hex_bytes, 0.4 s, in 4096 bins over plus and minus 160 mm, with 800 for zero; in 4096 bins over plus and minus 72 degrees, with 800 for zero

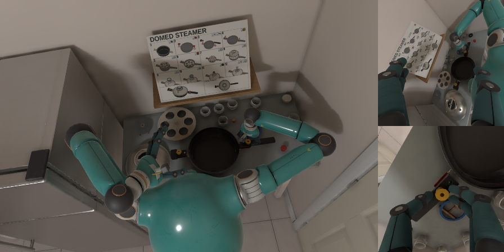R 153 1229 642, 0 100 -1, -79 1 62, 31, tips 0 -25 145, 12 23 146, -12 24 147. L -143 744 369, 47 45 76, 37 68 -64, 126, tips 0 75 145, 12 -74 147, -12 -74 147. Base. Camera 2178, -10 85 52, 99 12 0

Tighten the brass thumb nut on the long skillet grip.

800800800800800800F248008637EA8007AB7ED8007A87E9800800800800800800000800800800800800800800800800800800800
